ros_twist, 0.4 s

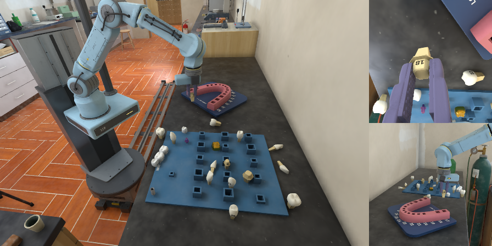R 592 222 99, 0 0 -100, 70 71 0, 17. Camera 1017 -368 491, -51 61 -61, 79 61 -6

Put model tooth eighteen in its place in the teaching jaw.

twist: {linear: {x: -0.119, y: 0.238, z: -0.001}, angular: {x: 0.02, y: 0.00, z: 0.50}}
gripper: {position: 0.000}
